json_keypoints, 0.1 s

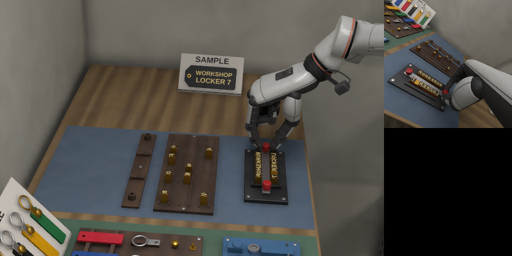R 539 -217 45, 6 1 -100, 95 31 6, 1, tips 21 50 175, 23 81 177, 9 64 89, -14 61 79, -31 59 72. Base. Camera 212 959 799, 34 -79 -51, -91 -41 3
{"arm": {"points": [531.6, -218.0, 165.1, 528.5, -219.8, 44.6, 548.8, -213.2, 45.9], "thumb": [21.4, 50.1, 175.4], "index": [23.3, 81.5, 176.6], "middle": [9.1, 64.2, 88.5], "ring": [-14.2, 61.0, 79.4], "little": [-31.0, 59.3, 72.4]}, "base": [0.0, 0.0, 0.000]}

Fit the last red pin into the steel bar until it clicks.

{"arm": {"points": [531.7, -217.9, 159.9, 529.1, -219.5, 39.6, 548.1, -213.2, 40.7], "thumb": [27.8, 87.1, 159.4], "index": [29.5, 46.8, 160.0], "middle": [9.1, 63.8, 88.7], "ring": [-14.6, 60.8, 79.3], "little": [-30.0, 58.4, 73.1]}, "base": [0.1, 0.0, 0.000]}
